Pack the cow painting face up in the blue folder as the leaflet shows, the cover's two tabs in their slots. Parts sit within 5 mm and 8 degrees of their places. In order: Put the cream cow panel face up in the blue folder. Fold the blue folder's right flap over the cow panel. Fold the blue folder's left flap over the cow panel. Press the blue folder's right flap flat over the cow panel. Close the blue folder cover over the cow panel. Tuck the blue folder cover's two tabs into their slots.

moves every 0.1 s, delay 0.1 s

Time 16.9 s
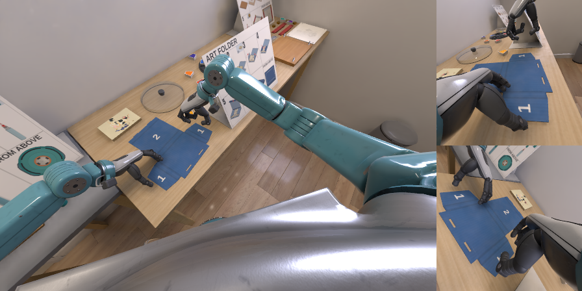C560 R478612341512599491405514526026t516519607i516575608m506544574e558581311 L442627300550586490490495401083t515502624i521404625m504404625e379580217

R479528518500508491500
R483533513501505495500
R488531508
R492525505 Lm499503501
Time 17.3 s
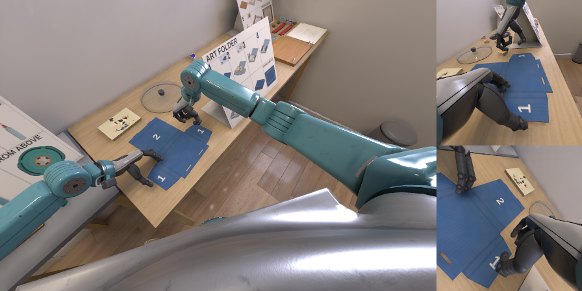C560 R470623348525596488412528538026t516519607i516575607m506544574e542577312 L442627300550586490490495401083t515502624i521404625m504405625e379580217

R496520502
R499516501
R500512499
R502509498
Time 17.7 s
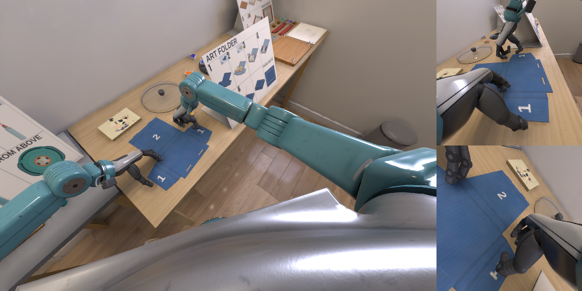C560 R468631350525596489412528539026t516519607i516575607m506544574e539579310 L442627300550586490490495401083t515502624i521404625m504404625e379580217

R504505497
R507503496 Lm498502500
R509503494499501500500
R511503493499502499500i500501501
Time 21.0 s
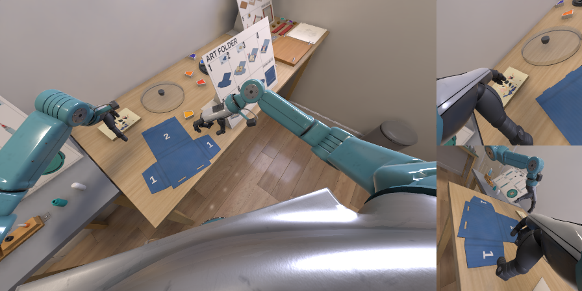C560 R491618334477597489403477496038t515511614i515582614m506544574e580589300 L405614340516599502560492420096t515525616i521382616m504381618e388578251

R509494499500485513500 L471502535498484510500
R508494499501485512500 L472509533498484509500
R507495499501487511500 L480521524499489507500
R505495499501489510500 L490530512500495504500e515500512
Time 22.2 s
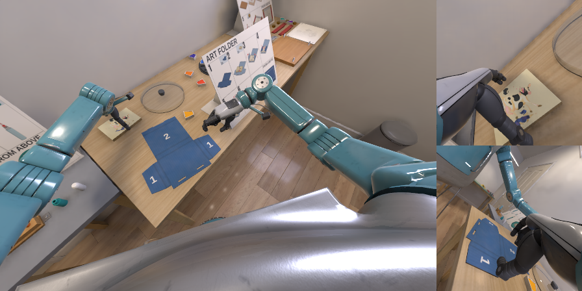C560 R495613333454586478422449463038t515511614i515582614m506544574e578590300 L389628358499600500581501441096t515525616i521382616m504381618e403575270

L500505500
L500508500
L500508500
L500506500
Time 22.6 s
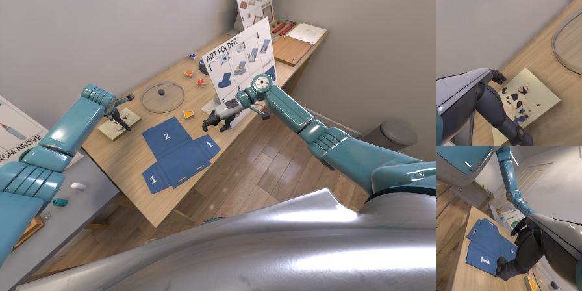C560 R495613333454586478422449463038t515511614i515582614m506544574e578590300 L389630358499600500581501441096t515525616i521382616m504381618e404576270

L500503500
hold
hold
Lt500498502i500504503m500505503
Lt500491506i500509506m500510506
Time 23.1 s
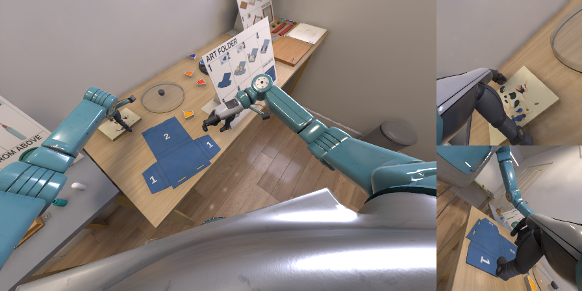C560 R495613333454586478422449463038t515511614i515582614m506544574e578590300 L389631358499600500581501441096t515525616i521382616m504381618e404576270

Lt500488507i500512508m500513507
Lt500489505i500513506m500512504
Lt500491503i500506503m500505502
Lt500495502i500501501m499500500
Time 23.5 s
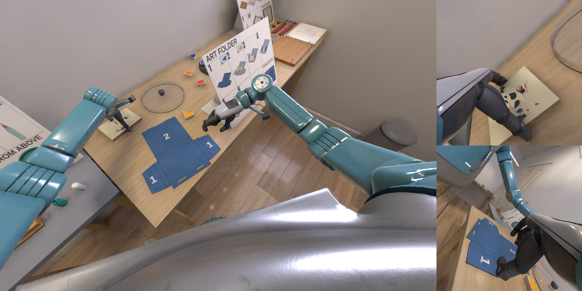C560 R495613333454586478422449463038t515511614i515582614m506544574e578590300 L389631358499600500581501441096t515516621i521391623m504392624e404576270

Lt500482505i500509503m500503501
Lt501470506i499519505m500509501
Lt501461505i499524505m500512501
Li499524505
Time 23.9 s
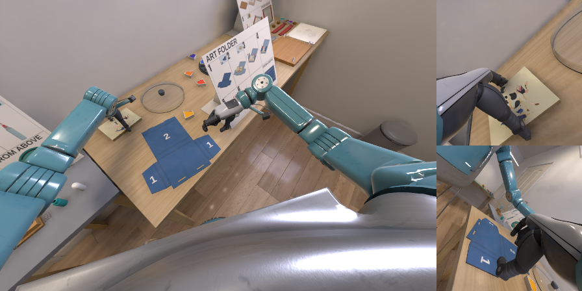C560 R495613333454586478422449463038t515511614i515582614m506544574e578590300 L389631358499600501581501441096t515515622i521391623m504393625e404576270

Li499523505
Li499522504
hold
hold
L499500500
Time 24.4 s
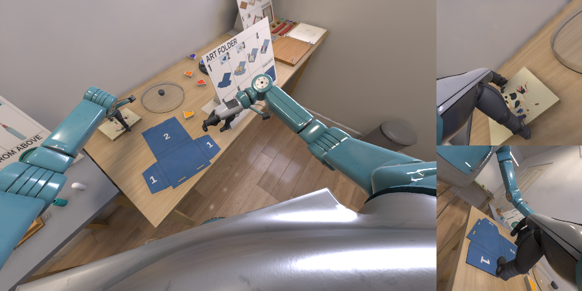C560 R495613333454586478422449463038t515511614i515582614m506544574e578590300 L389631358499600501581501441096t515514622i521392623m504393624e404576270

L499494500
L500485500
L501472500t501464504i500524505m501513501
L506466497
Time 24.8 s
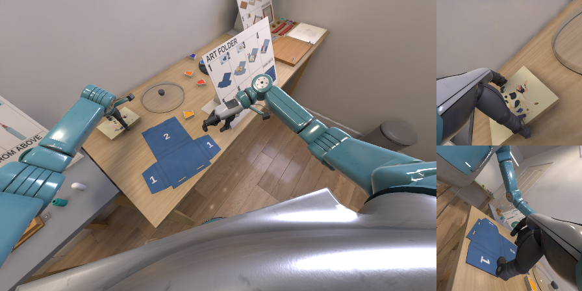C560 R495613333454586478422449463038t515511614i515582614m506544574e578590300 L389628358499600500581501441096t515513623i521392623m504392624e404576269

L519469489500502500500
L532479481500504500500
L541490475500505500500e492509486
L545498473499505499500e496511488
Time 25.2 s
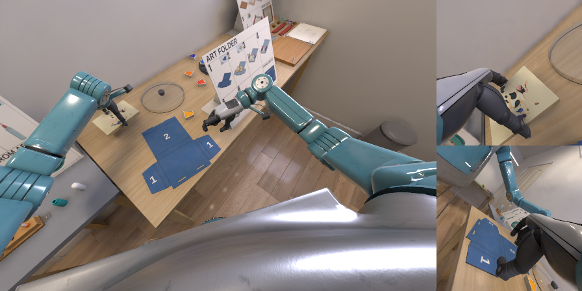C560 R495613333454586478422449463038t515511614i515582614m506544574e578590300 L397616353499600501579501439096t515513623i522392623m505393624e400576266

L546502473499505499500e500513490
L546502473499505499500e504514492
L546502473499506500500e506513494
L547502473499506500500e509512496
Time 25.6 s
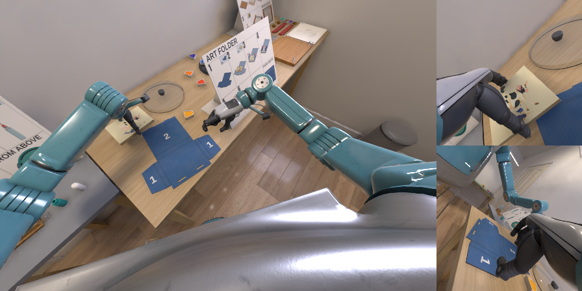C560 R495613333454586478422449463038t515511614i515582614m506544574e578590300 L415615342499600501575501434096t515513623i522392623m505393624e399581262

L547502473500505500500e511512497
L546502473500505499500
L546502473499505499500
L546502473499505500500
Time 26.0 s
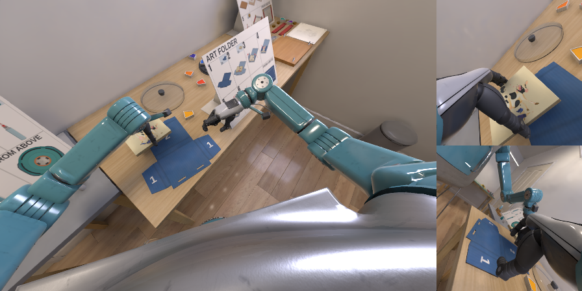C560 R495613333454586478422449463038t515511614i515582614m506544574e578590300 L434616331499600502569502428096t515513623i522392623m505393624e403586260

L546501473499506500500
L546501474500506500500e514501510
L544502475500505499500e502477526
L539505477499504500500e499464534
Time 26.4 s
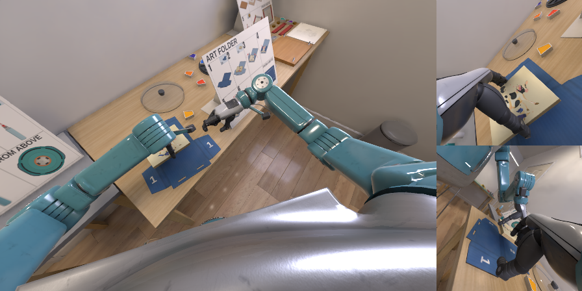C560 R495613333454586478422449463038t515511614i515582614m506544574e578590300 L453617320499600501563501423096t515513623i522392623m505393624e410590262

L526515483499503500500t501465505m499513502e501474523
L514524491e503494507
L505524496
L502518499
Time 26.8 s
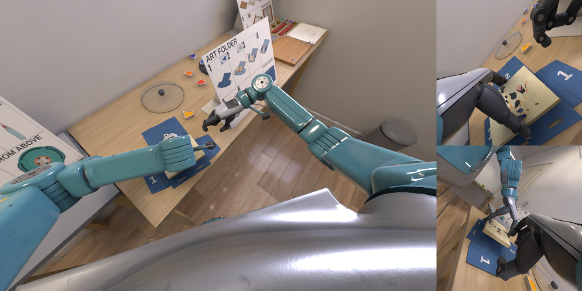C560 R495613333454586478422449463038t515511614i515582614m506544574e577590300 L465622312499600501560502420096t515514622i521392623m504393624e411581271

L500509500
L500503500
hold
hold
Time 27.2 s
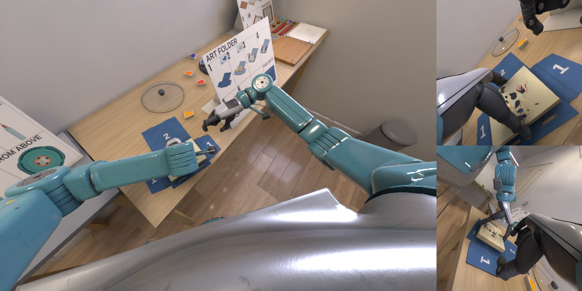C560 R495613333454586478422449463038t515511614i515582614m506544574e578590300 L466627312500600501560501420096t515514622i521393623m504393624e411582269

L499503500500501500500
L499507500
L499508500
L500506500
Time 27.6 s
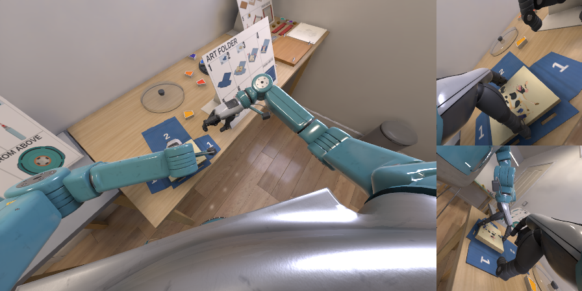C560 R495613333454586478422449463038t515511614i515582614m506544574e578590300 L466629312500600501559501419096t515514622i521393623m504393624e411583269

hold
hold
L500500500
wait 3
Lt500470505i499520504m500510501
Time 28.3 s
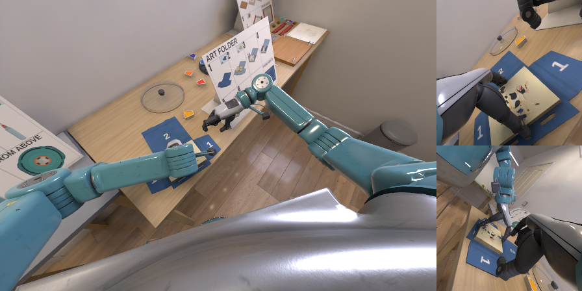C560 R495613333454586478422449463038t515511614i515582614m506544574e578590300 L465630312500600501559501419096t515515622i521392623m504393624e411583268

Lt500488504i500508503m500504501
Lt500501500i500499500m500499500
Li500499499m500499499
Lt500502499i500499499m500498499
Lt500503498i500498498m500498498
Lt500504497i500496497m500496497
Lt500506496i500494496m500494497
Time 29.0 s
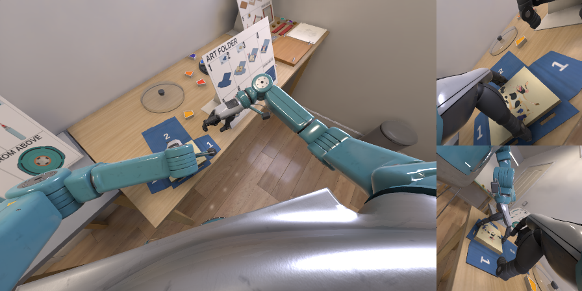C560 R495613333454586478422449463038t515511614i515582614m506544574e578590300 L465630312500600501559501419096t515517621i521390622m504391623e411583268

Lt500504498i500496498
Lt500502499m500497499
hold
L500501500
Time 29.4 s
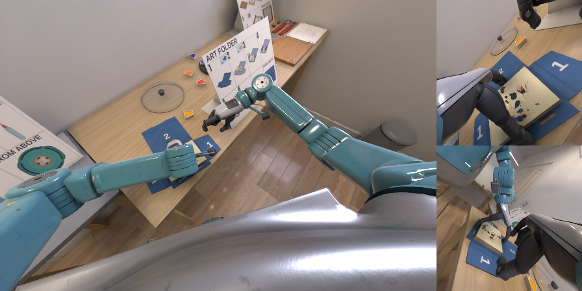C560 R495613333454586478422449463038t515511614i515582614m506544574e578590300 L465630312500600501559501419096t515522618i521385619m504385620e411583268

hold
L500497499
L500491499
L500481500
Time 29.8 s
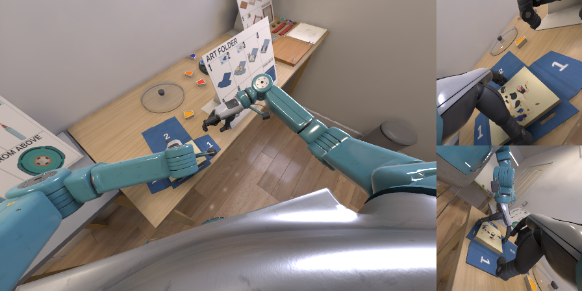C560 R495613333454586478422449463038t515511614i515582614m506544574e578590300 L466629312500600501559501419096t515522618i521385619m504385620e411583268

L500472501
L500470501e499487510
L500474500e497478515
L500484500e497480513
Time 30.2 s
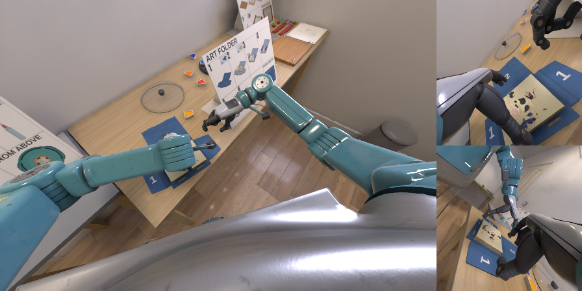C560 R495613333454586478422449463038t515511614i515582614m506544574e578590300 L466618312500600501559501419096t515522618i521385619m504385620e411580271

L500493500
hold
hold
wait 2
Lt500498501i498502501m500513501
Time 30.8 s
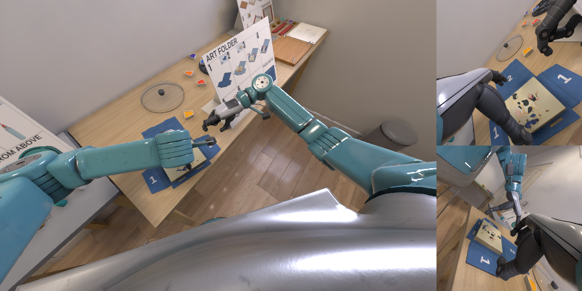C560 R495613333454586478422449463038t515511614i515582614m506544574e578590300 L465615312500600501559501419096t515522618i521385619m504385620e410575274

Lt500495503i496505503m500545494
Lt500490505i495508504m501563473
Lt500491505i496507504m502553460
Lt500495502m502527465
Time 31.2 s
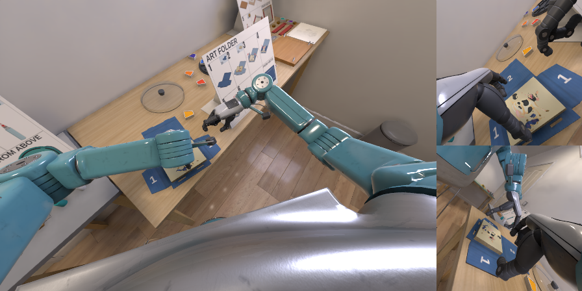C560 R495613333454586478422449463038t515511614i515582614m506544574e578590300 L466615312500600501559501419085t515516621i517391622m505441605e410575274

Lm501508481
Lt500499500m501502493
Lm500501495
hold
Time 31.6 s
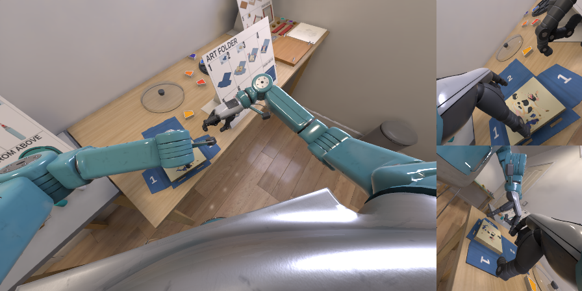C560 R495613333454586478422449463038t515511614i515582614m506544574e578590300 L466615312500600501559501419073t515513623i516394624m506456577e410575274

hold
hold
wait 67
L501501499499501500500
L502502497497503499500
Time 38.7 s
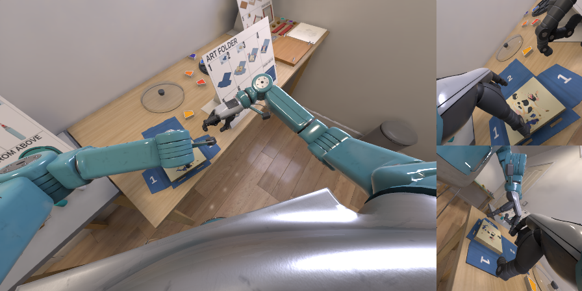C560 R495613333454586478422449463038t515511614i515582614m506544574e578590300 L466615312500600501559501419072t515512623i516394624m506457574e410575274

L505504494494505497500e498506494
L508506491491508494500e497512489
L510507488489512492500e496516486
L512507485488516489500e494519482
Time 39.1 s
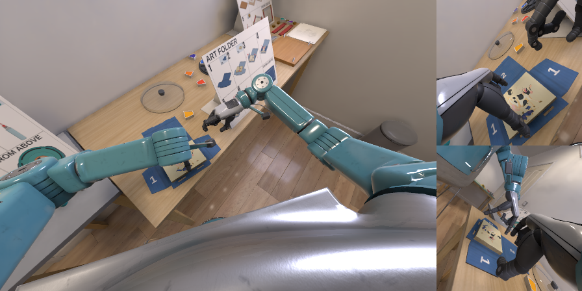C560 R495613333454586478422449463038t515511614i515582614m506544574e578590300 L468617309505599491551489415072t515512623i516394624m506457574e409577272

L513506483487519487500e494521478
L513504481489521485500e493522474
L512502482491523482500e492523469
L508499483495524480500e492524465
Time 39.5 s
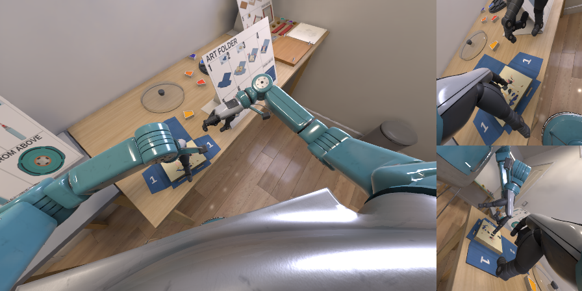C560 R495613333454586478422449463038t515511614i515582614m506544574e578590300 L474619301518594471521467408072t515512623i516394624m506457574e407586264

L503495485499525479500e492523461
L498493487504524479500e492521457
L492491490510522480500e492518454
L486490493515519482500e492515452
